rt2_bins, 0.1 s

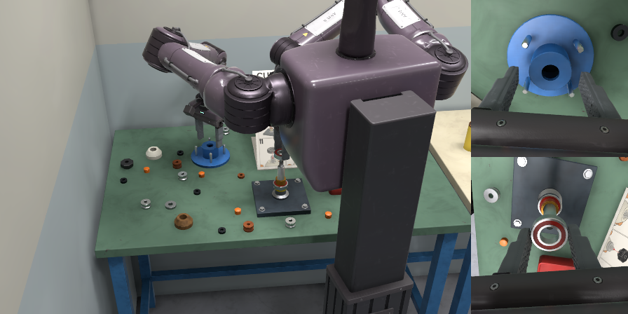R 299 59 169, 0 0 -100, 100 5 0, 41. L 569 195 70, 0 0 -100, 84 54 0, 68. Base. Camera -929 546 1047, 79 -23 -56, -29 -96 -2

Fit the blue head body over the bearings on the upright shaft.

0 128 128 125 128 128 128 173 128 128 124 128 128 128 97 128 128 128
